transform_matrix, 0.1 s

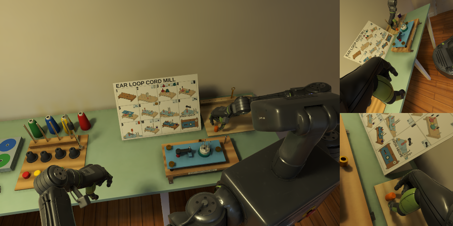R 500 -194 808, 0 0 -100, 95 32 0, 19, tips 15 23 125, 15 70 126, 7 44 74, -10 41 65, -22 39 60. L 332 432 996, -1 -1 -100, -40 92 0, 25, tips 15 -19 125, 15 -74 125, 7 -44 74, -10 -40 66, -21 -39 60. Base. Camera -144 405 1770, 63 -32 -71, -48 -88 -3
right matrix: -0.319 0.948 0.001 0.500 0.948 0.319 0.002 -0.194 0.001 0.002 -1.000 0.808; gripper: 0.019; thumb: 0.015 0.023 0.125; index: 0.015 0.070 0.126; middle: 0.007 0.044 0.074; ring: -0.010 0.041 0.065; little: -0.022 0.039 0.060
left matrix: -0.915 -0.403 -0.009 0.332 -0.403 0.915 -0.007 0.432 0.011 -0.003 -1.000 0.996; gripper: 0.025; thumb: 0.015 -0.019 0.125; index: 0.015 -0.074 0.125; middle: 0.007 -0.044 0.074; ring: -0.010 -0.040 0.066; little: -0.021 -0.039 0.060
base: 0.000 0.000 0.000

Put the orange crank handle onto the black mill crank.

right matrix: -0.320 0.947 0.002 0.499 0.947 0.320 0.002 -0.194 0.001 0.002 -1.000 0.793; gripper: 0.012; thumb: 0.015 0.027 0.124; index: 0.015 0.064 0.126; middle: 0.007 0.044 0.073; little: -0.021 0.039 0.059
left matrix: -0.915 -0.402 -0.009 0.331 -0.402 0.915 -0.006 0.432 0.011 -0.002 -1.000 0.996; thumb: 0.015 -0.019 0.124; ring: -0.010 -0.040 0.065; little: -0.022 -0.039 0.059
